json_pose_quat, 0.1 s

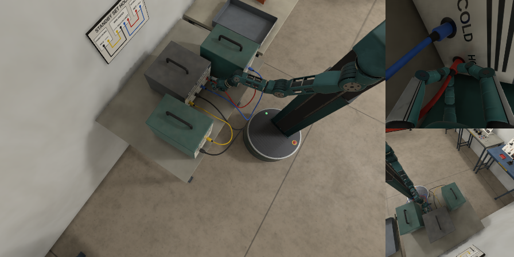R 380 -572 860, 13 -80 -58, -62 -52 59, 12, tips 0 -9 151, 22 13 152, -8 5 151. Base. Camera 909 -58 2102, -15 -24 -96, -79 61 -3
{"arm": {"position": [0.380, -0.572, 0.860], "rotation": [0.410, 0.848, -0.264, 0.206], "gripper": 0.012, "thumb": [0.000, -0.009, 0.151], "index": [0.022, 0.013, 0.152], "middle": [-0.008, 0.005, 0.151]}, "base": [0.000, 0.000, 0.000]}

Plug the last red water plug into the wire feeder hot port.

{"arm": {"position": [0.377, -0.569, 0.858], "rotation": [0.405, 0.851, -0.267, 0.201], "gripper": 0.000, "thumb": [0.000, 0.001, 0.145], "index": [0.005, 0.003, 0.144], "middle": [0.007, -0.003, 0.142]}}
